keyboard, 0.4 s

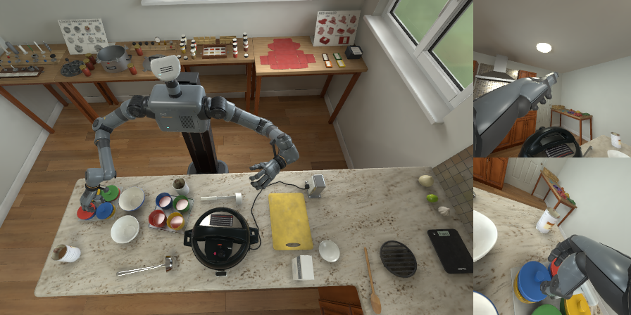R -799 1157 383, -1 100 -3, -68 -3 -74, 44, tips 17 17 124, 26 77 125, 6 77 125, -15 77 121. L 45 831 392, -87 41 -27, 8 66 74, 0, tips 67 -95 80, 27 -81 105, 6 -85 111, -16 -79 106. Base. Camera 1272, -1 86 51, 100 1 0

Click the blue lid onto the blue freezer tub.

R> a1 f5 e1
